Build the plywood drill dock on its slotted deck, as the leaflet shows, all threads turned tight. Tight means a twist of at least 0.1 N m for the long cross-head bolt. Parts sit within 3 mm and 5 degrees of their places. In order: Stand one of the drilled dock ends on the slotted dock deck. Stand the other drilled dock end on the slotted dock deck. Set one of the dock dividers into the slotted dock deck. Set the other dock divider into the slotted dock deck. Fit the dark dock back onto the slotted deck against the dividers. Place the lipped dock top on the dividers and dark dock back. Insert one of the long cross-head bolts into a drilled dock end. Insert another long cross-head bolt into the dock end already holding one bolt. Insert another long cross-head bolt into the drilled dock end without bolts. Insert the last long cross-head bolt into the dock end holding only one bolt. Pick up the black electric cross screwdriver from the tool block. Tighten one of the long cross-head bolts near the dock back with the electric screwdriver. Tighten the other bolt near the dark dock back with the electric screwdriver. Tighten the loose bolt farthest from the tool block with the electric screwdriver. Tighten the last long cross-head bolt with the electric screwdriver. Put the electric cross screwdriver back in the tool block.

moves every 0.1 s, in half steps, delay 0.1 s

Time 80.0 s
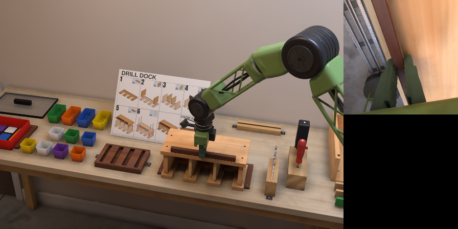C531 R530771617501600507525493597013e596632556

hold
R500500502500500500500
R500500500
R500500500498500500500
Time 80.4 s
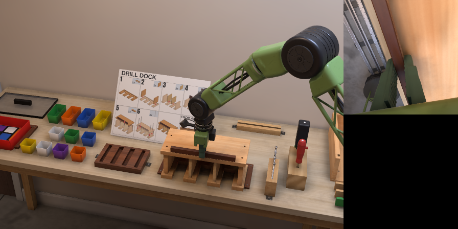C531 R530771617501600506525494597013e596632556

R500500500498500500500
R500500500496500501500
R500500500494500501500
R500500500491500502500
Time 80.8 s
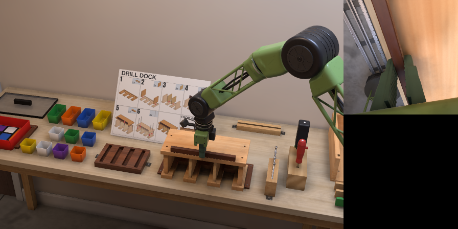C531 R530771617501600504525495597013e596633557

hold
hold
hold
R500502498504500501500
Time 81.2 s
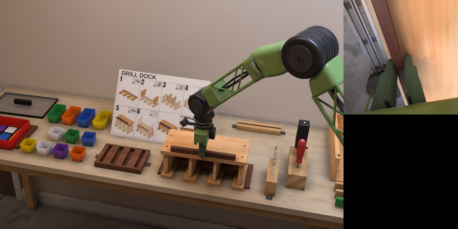C531 R530770617501600502525498597013e596633558

R500500498511500498500
R500500498509500498500
hold
R502498502
